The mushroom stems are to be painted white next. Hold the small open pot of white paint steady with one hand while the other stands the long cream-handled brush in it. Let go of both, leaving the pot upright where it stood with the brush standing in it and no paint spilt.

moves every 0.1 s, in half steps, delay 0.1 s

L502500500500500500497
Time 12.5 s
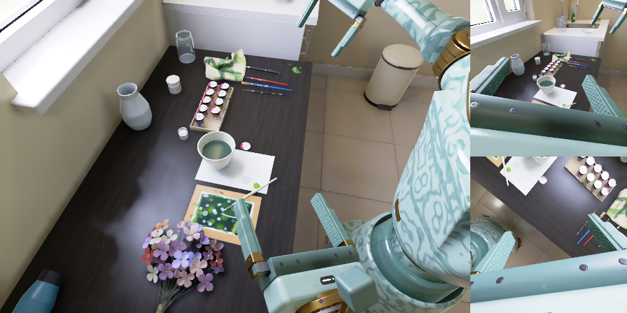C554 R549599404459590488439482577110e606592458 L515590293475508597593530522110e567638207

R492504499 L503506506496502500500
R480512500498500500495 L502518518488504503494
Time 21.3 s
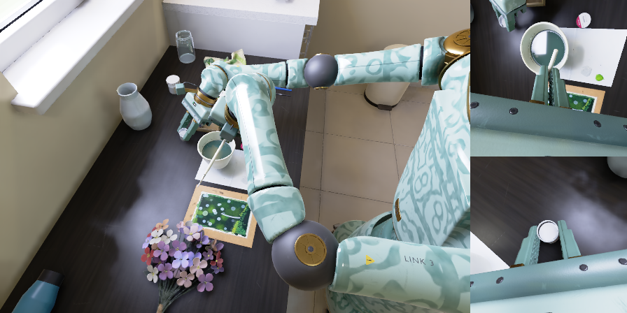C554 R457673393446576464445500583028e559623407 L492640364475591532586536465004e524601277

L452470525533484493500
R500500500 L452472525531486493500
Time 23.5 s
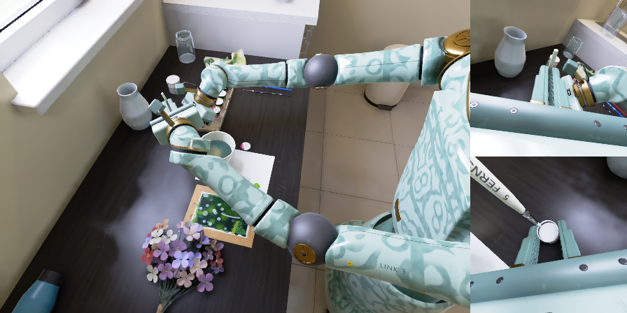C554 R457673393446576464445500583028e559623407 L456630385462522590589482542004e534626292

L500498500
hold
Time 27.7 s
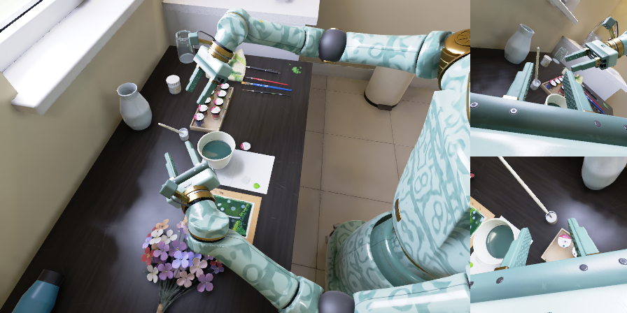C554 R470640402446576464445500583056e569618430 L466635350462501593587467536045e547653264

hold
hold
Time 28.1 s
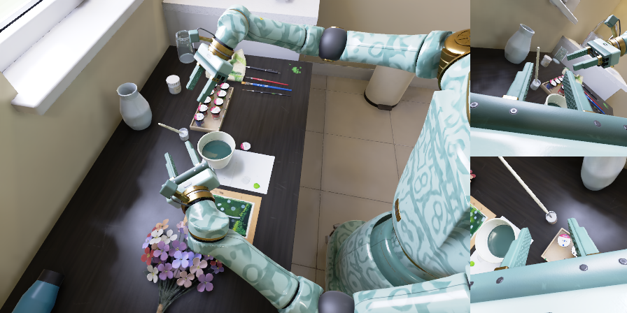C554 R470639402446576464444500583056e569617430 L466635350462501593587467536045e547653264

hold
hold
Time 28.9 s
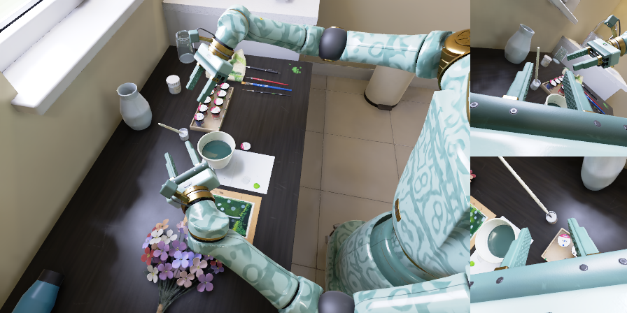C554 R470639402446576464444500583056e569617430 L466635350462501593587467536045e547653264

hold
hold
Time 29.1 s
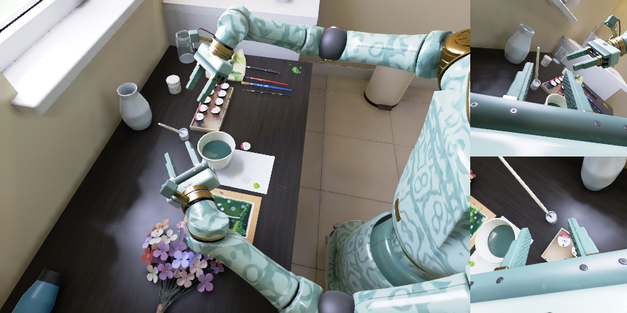C554 R470639402446576464444500583056e569617430 L466635350462501593587467536045e547653264

hold
hold
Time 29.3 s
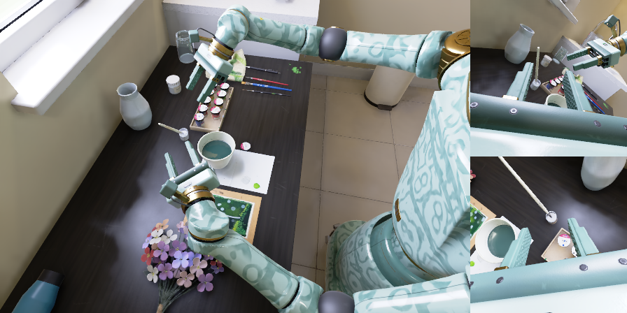C554 R470639402446576464444500583056e569617430 L466635350462501593587467536045e547653264

done
